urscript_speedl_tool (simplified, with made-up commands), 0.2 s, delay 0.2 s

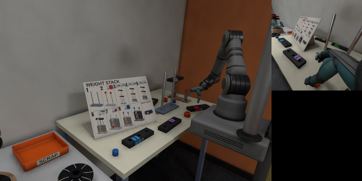R 392 388 1094, -25 81 -53, -91 0 42, 63, tips 13 1 105, 18 76 105, 3 77 105. Base. Camera 515, 1 30 96, 100 -5 0

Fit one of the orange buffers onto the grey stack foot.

speedl(in_tool([-0.052, 0.017, 0.052, 0.00, 0.00, 0.00]), a=5)
rq_move(66)
set_thumb([0.000, -0.059, 0.000])
set_index([0.000, 0.036, 0.001])
set_middle([0.000, 0.021, 0.005])
set_base([0.000, 0.000, 0.00])
